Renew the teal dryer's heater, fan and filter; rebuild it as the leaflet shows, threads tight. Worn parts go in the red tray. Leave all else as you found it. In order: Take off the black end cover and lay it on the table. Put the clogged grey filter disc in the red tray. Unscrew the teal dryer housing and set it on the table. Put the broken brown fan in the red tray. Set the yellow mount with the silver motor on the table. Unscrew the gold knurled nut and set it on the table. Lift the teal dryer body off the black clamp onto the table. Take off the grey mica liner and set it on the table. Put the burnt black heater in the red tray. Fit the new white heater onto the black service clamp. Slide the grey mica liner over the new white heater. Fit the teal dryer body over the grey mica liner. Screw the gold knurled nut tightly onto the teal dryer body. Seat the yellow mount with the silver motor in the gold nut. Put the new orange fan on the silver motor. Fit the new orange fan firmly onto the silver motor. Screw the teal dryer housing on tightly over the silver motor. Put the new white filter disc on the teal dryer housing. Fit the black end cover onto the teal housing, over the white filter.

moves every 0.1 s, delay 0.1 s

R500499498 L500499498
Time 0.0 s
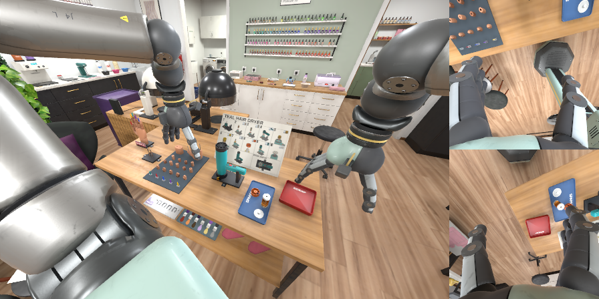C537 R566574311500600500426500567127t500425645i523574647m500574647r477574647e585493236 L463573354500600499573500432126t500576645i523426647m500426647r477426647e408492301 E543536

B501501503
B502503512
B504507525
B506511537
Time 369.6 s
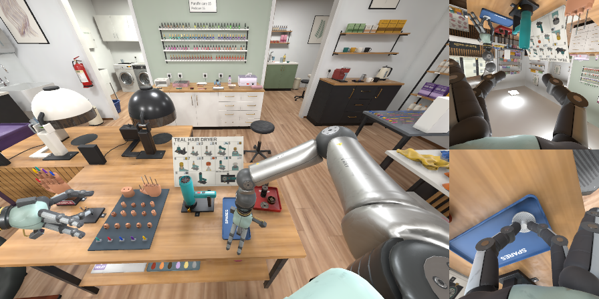C537 R517673334500600500458500409009t500486645i523598633m500512647r477602629e578558337 L386608321578534552445500583061t500540645i523399631m500461647r477399631e358571209 E476536

Rt500512494i500497502m500481490r500494505
Ri500495504m500482491r500494505
R499494500t500512495i500494505m500482492r500494505
R497484501i500493505r500494505
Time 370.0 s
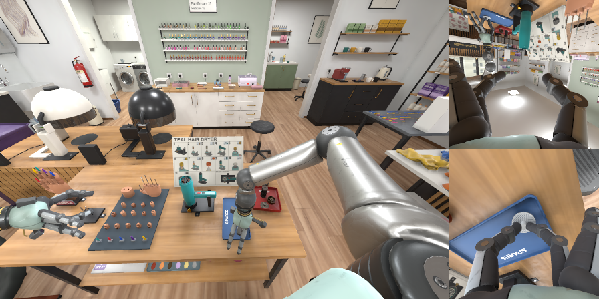C537 R517673334500600500458500409006t500487644i523595636m500510646r477597634e578558337 L386608321578534552445500583061t500540645i523399631m500461647r477399631e358571209 E476536

R491474504r500493505
R483466509
R475461513500499500500i500496502e480476505
R470459516i500496502r500497502
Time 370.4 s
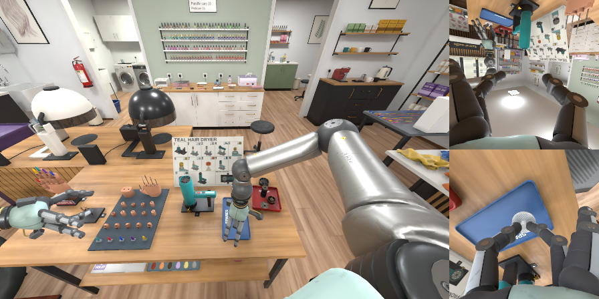C537 R512661337500600500458500409006t500487644i523589640m500510646r477589640e577553337 L386608321578534552445500583061t500540645i523399631m500461647r477399631e358571209 E476536

R467460517i500496502r500497502
R466461517i500495502
R465461519
R466463518500499500500i500495502e465477500
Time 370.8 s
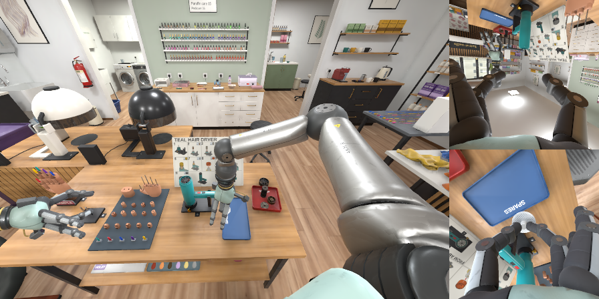C537 R497643344500600500459500409006t500487644i523583643m500510646r477586642e566543339 L387608321578534552445500583061t500540645i523399631m500461647r477399631e358571209 E476536

R464464518i500496502e462470497
R463464519e460473495
R463466520e460480494
R462468520500499500500e457481491
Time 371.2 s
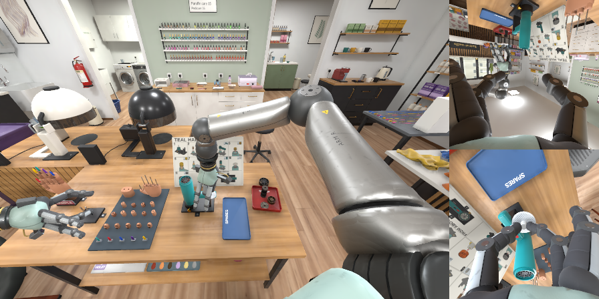C537 R481628352500600500460500408006t500487644i523578645m500510646r477586642e551532338 L387608321578534552445500583061t500540645i523399631m500461647r477399631e359571209 E476536

R461470521e452479487
R459472522
R461480521
R465491518501499500500
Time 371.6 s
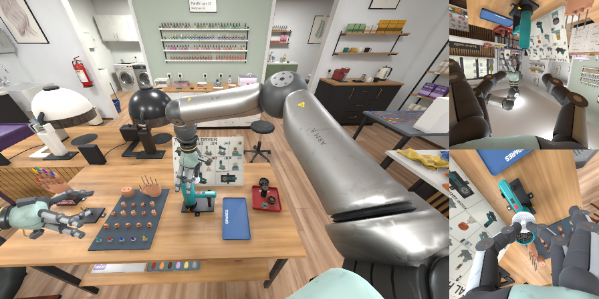C537 R463615362500600499461500408006t500487644i523578645m500510646r477586642e532524333 L387608321578534552445500583061t500540645i523399631m500461647r477399631e359571209 E476536

R474503514
R486514509
R495516504
hold
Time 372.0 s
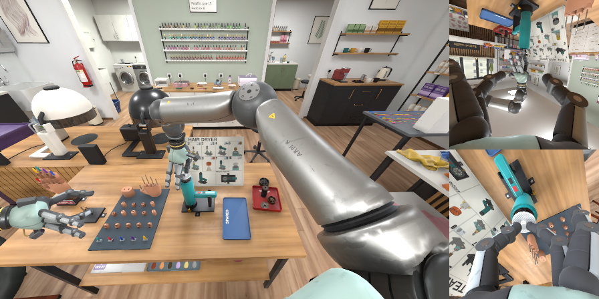C537 R453618367501600500462500408006t500487644i523578645m500510646r477586642e517528329 L387608321578534552445500583061t500540645i523399631m500461647r477399631e359571209 E476536

R502501499
hold
hold
hold
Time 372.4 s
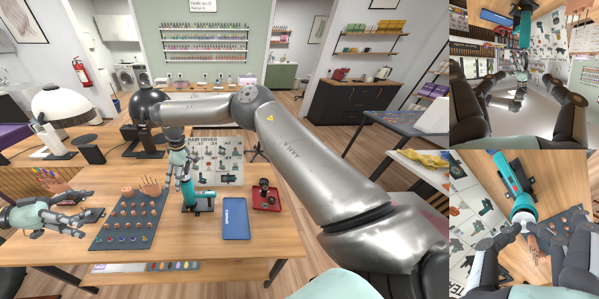C537 R452619367500600500462500408006t500487644i523578645m500510646r477586642e515529329 L387608321578534552445500583061t500540645i523399631m500461647r477399631e359571209 E476536

hold
hold
hold
R502503499
R502507498
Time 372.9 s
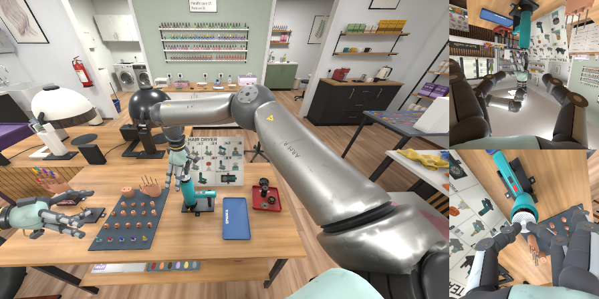C537 R453619367500600500462500408006t500487644i523578645m500510646r477586642e516529329 L387608321578534552445500583061t500540645i523399631m500461647r477399631e359571209 E476536

R502509499
R502508499
R502507499
R502507499
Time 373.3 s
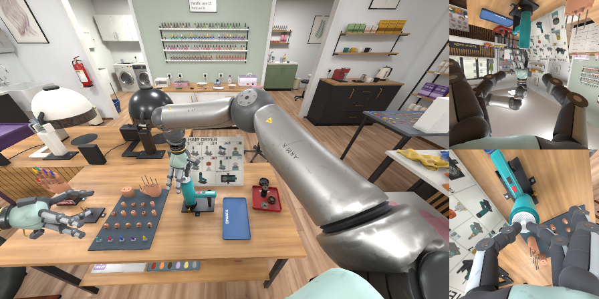C537 R453623367500600500462500408006t500487644i523578645m500510646r477586642e516531330 L387608321578534552445500583061t500540645i523399631m500461647r477399631e359571209 E476536

hold
hold
hold
hold
R502501499t500509497m500486494
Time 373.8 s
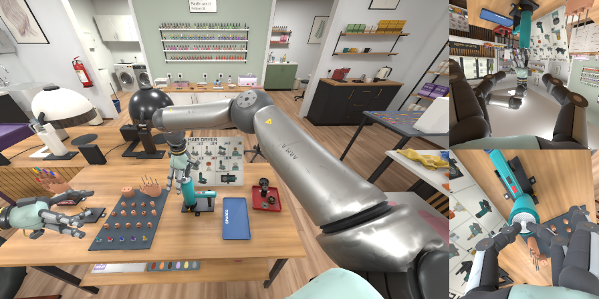C537 R453624367500600500462500408006t500487644i523578645m500510646r477586642e516532330 L387608321578534552445500583061t500540645i523399631m500461647r477399631e359571209 E476536

R502499499t500503499m500495498
Rt500499500m500501500
hold
Rt500499500
Rt500499500m500500499
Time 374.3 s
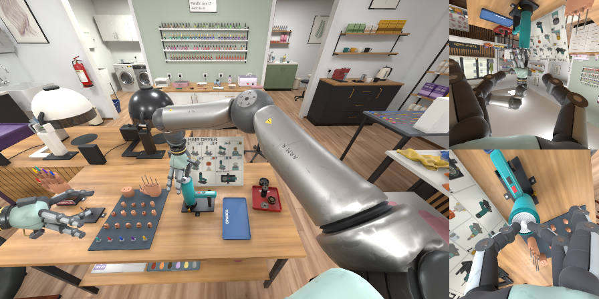C537 R453624367500600500462500408010t500485645i523578645m500513646r477586642e516532330 L387608321578534552445500583061t500540645i523399631m500461647r477399631e359571209 E476536

Rt500497500m500502500
R502498499t500492500i500508496m500508500r500505496
R502490499t500489500i500515491m500512500r500508494
R503482500t500487500i500519488m500513500r500510493
R510478502500502500500t500487500i500516490m500512500r500512491
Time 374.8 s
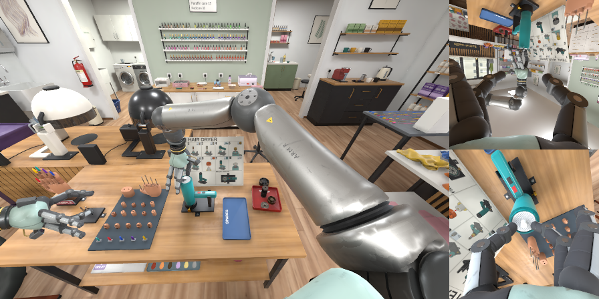C537 R453623367500600500462500408022t500479645i523584642m500519646r477589639e516531330 L387608321578534552445500583061t500540645i523399631m500461647r477399631e359571209 E476536

R520479506500506500500t500487500i500511492m500511500r500509493
R534486511500510500500t500488500i500506495m500512500r500506495
R545493515500514500500t500488500m500512500
R551500517500516500500t500487500i500502498m500512500e539497510
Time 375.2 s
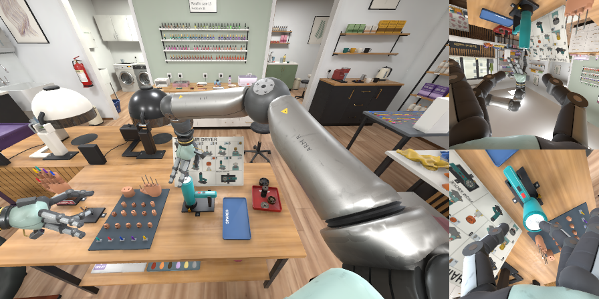C537 R463614371500600501452501412054t500464645i523601630m500535646r477602630e524526331 L387608321578534552445500583061t500540645i523399631m500461647r477399631e359571209 E476536

R552504517500516500500m500509500
R553506517500517500500m500506500
R552509517500517500500
R552511517500517500500
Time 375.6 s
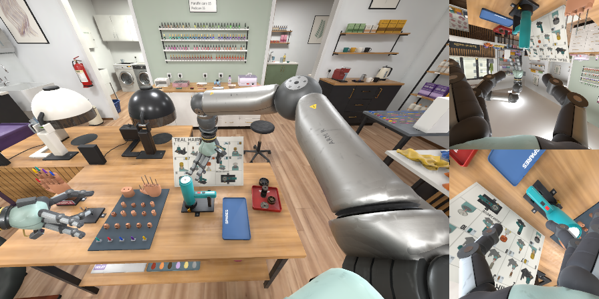C537 R485616379500600500431500427074t500453645i523602629m500545646r477602629e542526336 L387608321578534552445500583061t500540645i523399631m500461647r477399631e359571209 E476536

R552512517500516500500
R551514517500516500500
R550515517500516499500e525511501
R551516517500516499500e523510500
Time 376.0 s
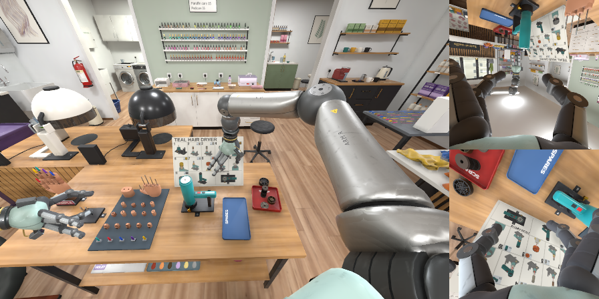C537 R506622387500600500416500446076t500453645i523602629m500546646r477602630e558531337 L387608321578534552445500583061t500540645i523399631m500461647r477399631e358571209 E476536

R550517517500516500500e522512500
R549519516500516500500e519514500
R549521516501516500500
R547523516501515500500
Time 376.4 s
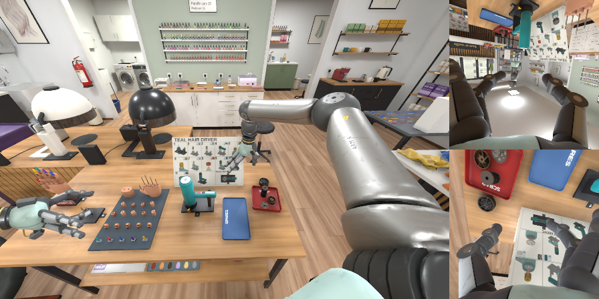C537 R528631395500600499405500468076t500453645i523602629m500546646r477602630e568536337 L387608321578534552445500583061t500540645i523399631m500461647r477399631e358571209 E476536

R546524515500514500500
R545527514500514499500
R543530514501514499500
R537534512501512500500
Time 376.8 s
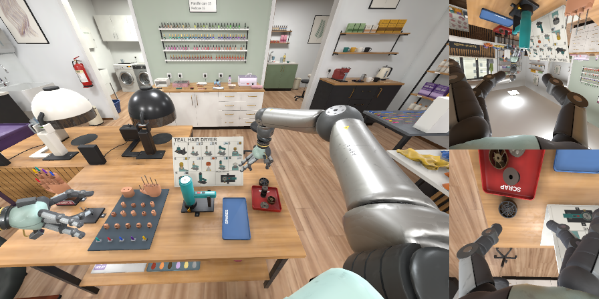C537 R547642402500600499401500490076t500453645i523602629m500546646r477602630e574544337 L386608321578534552445500583061t500540645i523399631m500461647r477399631e358571209 E476536

R529535509501509500500
R519534505500506500500
R507529501e489527502
R502525499e490525502
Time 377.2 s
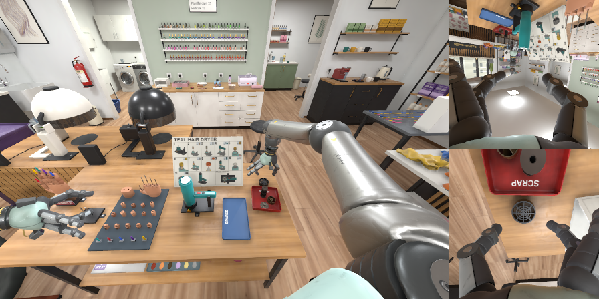C537 R558657406500600499400500502076t500453645i523602629m500546646r477602630e573555338 L386608321578534552445500583061t500540645i523399631m500461647r477399631e358571209 E476536

R501521498501500499500e491520501
R500512499
hold
R500499498
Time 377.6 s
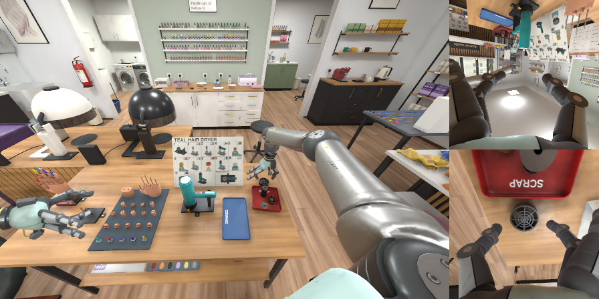C537 R558665406501600500400501502076t500453645i523602629m500546646r477602630e571562338 L386608321578534552445500583061t500540645i523399631m500461647r477399631e358571209 E476536

hold
hold
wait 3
R499498498
hold
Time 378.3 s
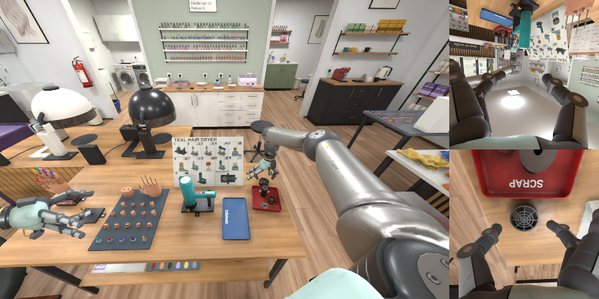C537 R558665406501600500400501502076t500453645i523602629m500546646r477602630e571562338 L386608321578534552445500583061t500540645i523399631m500461647r477399631e358571209 E476536

hold
hold
R501506499
R501512500
R500515499
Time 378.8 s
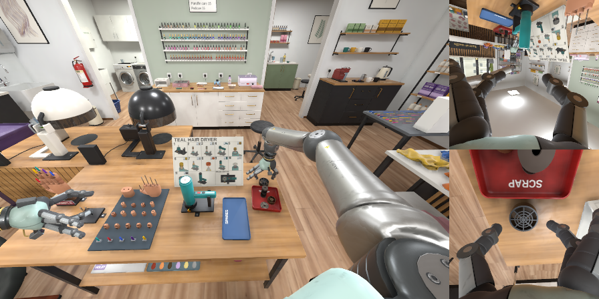C537 R558665406500600500400500502076t500453645i523602629m500546646r477602630e571563338 L386608321578534552445500583061t500540645i523399631m500461647r477399631e358571209 E476536

R501514499
R501514498
R501512498
R501507498
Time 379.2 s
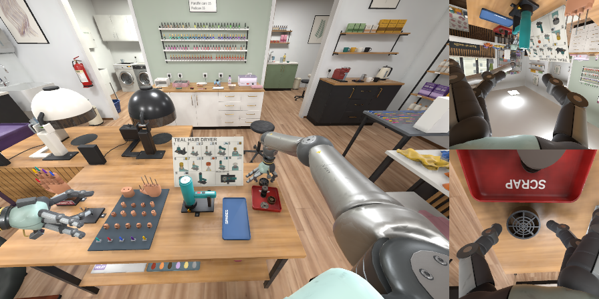C537 R558672406501600500400501502076t500453645i523602629m500546646r477602630e567568339 L386608321578534552445500583061t500540645i523399631m500461647r477399631e358571209 E476536

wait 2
Rt500502500m500498500
Rt500506500m500495500
Rt500509500m500491500
Rt500511500m500489500
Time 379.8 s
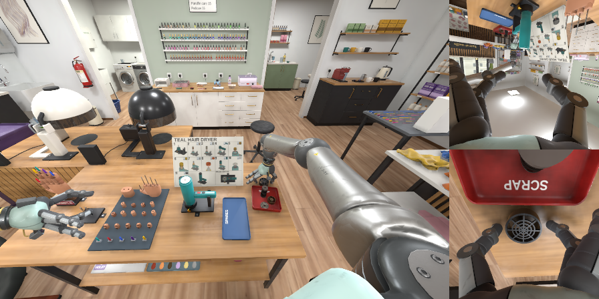C537 R558674406501600500400501502073t500454645i523602629m500544646r477602630e567569338 L386608321578534552445500583061t500540645i523399631m500461647r477399631e358571209 E476536

Rt500512500m500489500
Rt500512498i500498502m500482497r500499501
Rt500528492i500496503m500458484r500497503
Rt500543481i500494505m500440463r500494505
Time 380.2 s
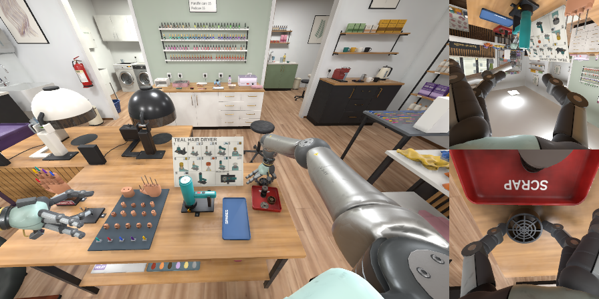C537 R558674406501600500400501502056t500463645i523602629m500536647r477602630e567569338 L386608321578534552445500583061t500540645i523399631m500461647r477399631e358571209 E476536

R500497499t500547477i500494505m500437457r500492506
R500490499t500548476i500494505m500436456r500494505
R500481498i500493505r500494505
R501472498i500493504m500435455r500493504
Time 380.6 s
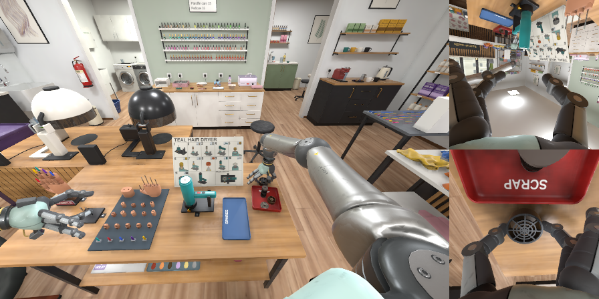C537 R558673406501600500400501502052t500466644i523596635m500534646r477595636e567568338 L386608321578534552445500583061t500540645i523399631m500461647r477399631e358571209 E476536

R501467498i500493504r500495504
R499465498t500546477i500493504r500496503
R497465497i500494504r500494503
R488461494i500494503r500497501
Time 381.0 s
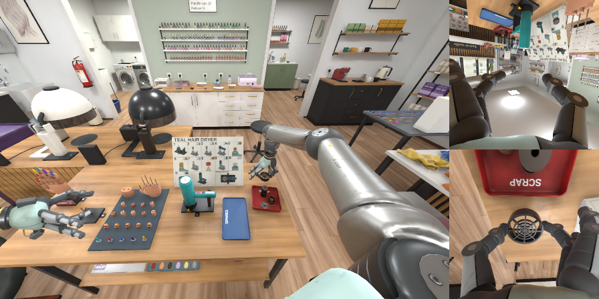C537 R557660406500600500400500502051t500466644i523587640m500535646r477589640e573560338 L386608321578534552445500583061t500540645i523399631m500461647r477399631e358571209 E476536

R476460490i500494503
R466461487i500494503r500497502e498476500
R460464484r500494503
R455468482499501500500e488479501
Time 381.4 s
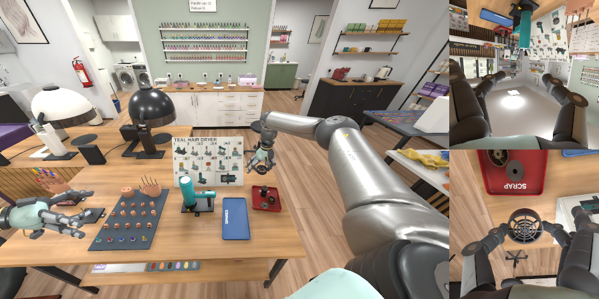C537 R548643403500600501400500502051t500466644i523580644m500535646r477585642e576549337 L386608321578534552445500583061t500540645i523399631m500461647r477399631e358571209 E476536

R454472482r500498501e482480502
R453474482r500498501e478479502
R452477482e476480501
R452479482e472481501
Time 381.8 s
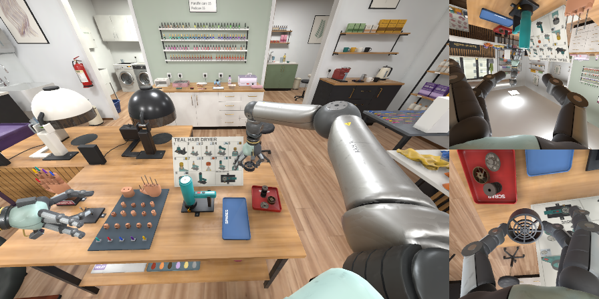C537 R531632396500600500400500503051t500466644i523578645m500535646r477580644e571540338 L386608321578534552445500583061t500540645i523399631m500461647r477399631e358571209 E476536

R451480481500500500500e468483501
R451481481e468486500
R450482481500501501500e465486499
R450484481e462486497
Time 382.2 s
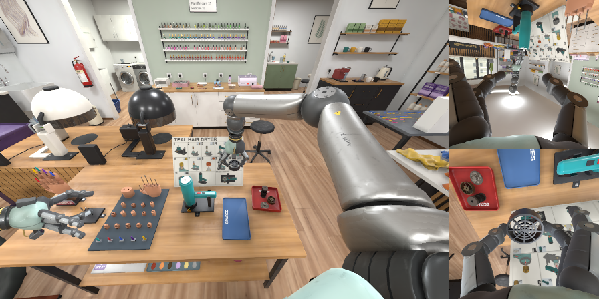C537 R507622387501600500400501503051t500466644i523578645m500535646r477579645e559532338 L387608321578534552445500583061t500540645i523399631m500461647r477399631e358571209 E476536

R450485481e461489496
R450487480e459494496
R450488481e456491492
R450491480e454494490
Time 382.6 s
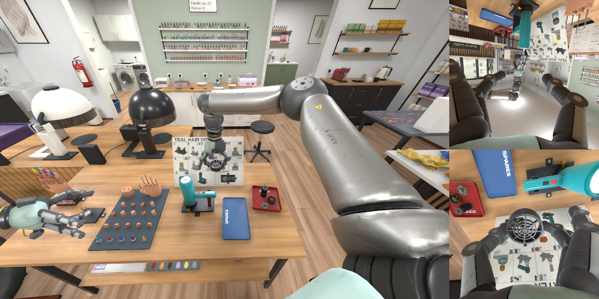C537 R485616379500600500400500504051t500466644i523578645m500535646r477579645e543527336 L387608321578534552445500583061t500540645i523399631m500461647r477399631e359571209 E476536

R449492481
R451498481500501501500
R456503483
R467510487
